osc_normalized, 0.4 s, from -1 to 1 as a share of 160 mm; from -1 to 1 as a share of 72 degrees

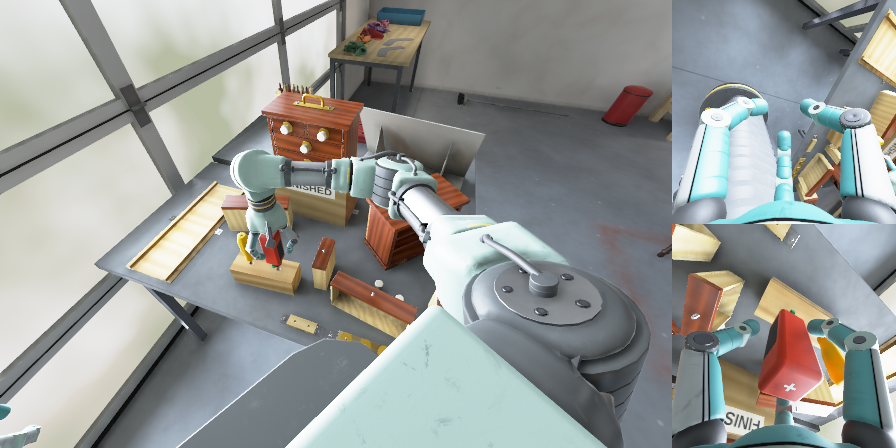R 525 -209 955, 0 0 -100, 80 60 0, 62, tips 0 -39 147, 34 19 147, -34 19 147. L 405 270 1050, 28 -14 -95, 95 -8 29, 43, tips 0 30 147, 26 -15 147, -26 -15 147. Base. Head -40 47. Camera 87 -50 1512, 52 -44 -73, -64 -77 0

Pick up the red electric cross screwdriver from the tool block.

[0.000, 0.000, 0.000, 0.000, 0.000, 0.000, 0.33, 0.000, 0.046, 0.000, -0.046, -0.024, 0.000, 0.043, -0.025, -0.001, 0.000, 0.000, 0.000, 0.000, 0.000, 0.000, 0.39, 0.000, 0.000, 0.000, 0.000, 0.000, 0.000, 0.000, 0.000, 0.000, 0.000, 0.000, 0.000, 0.000, 0.000]
